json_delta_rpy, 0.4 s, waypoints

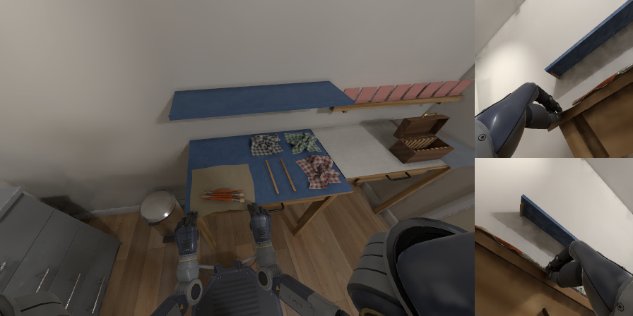R 379 -111 810, 93 0 -38, 38 0 93, 0, tips 15 38 126, 24 49 125, 5 49 126, -10 40 60, -21 40 54. L 378 126 808, 93 0 -37, -37 0 -93, 0, tips 15 -39 126, 24 -50 126, 6 -51 126, -10 -40 60, -21 -40 54. Base. Head -9 49. Camera 107 -11 1442, 65 -10 -75, -15 -99 0

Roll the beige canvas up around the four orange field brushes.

{"right": {"position": {"x": 2.0, "y": -1.1, "z": 5.3}, "rotation": {"roll": -0.5, "pitch": 3.2, "yaw": -0.2}, "thumb": {"thumb_x": 1.5, "thumb_y": 20.1, "thumb_z": -7.4}, "index": {"index_x": -2.5, "index_y": -6.8, "index_z": -2.6}, "middle": {"middle_x": 0.3, "middle_y": -8.6, "middle_z": -4.9}, "ring": {"ring_x": 0.0, "ring_y": 1.4, "ring_z": -2.8}, "little": {"little_x": -0.2, "little_y": 1.4, "little_z": -3.0}}, "left": {"position": {"x": 2.2, "y": 0.8, "z": 6.1}, "rotation": {"roll": 0.0, "pitch": 3.5, "yaw": 0.3}, "thumb": {"thumb_x": 2.0, "thumb_y": -19.9, "thumb_z": -7.3}, "index": {"index_x": -2.8, "index_y": 8.5, "index_z": -3.4}, "middle": {"middle_x": -0.9, "middle_y": 7.6, "middle_z": -3.9}, "ring": {"ring_x": 0.0, "ring_y": -1.1, "ring_z": -2.8}, "little": {"little_x": -0.1, "little_y": -1.0, "little_z": -2.4}}, "base": {"forward": 0.1, "left": 0.1, "turn_left": 0.0}, "head": {"pan": -0.1, "tilt": 0.0}}
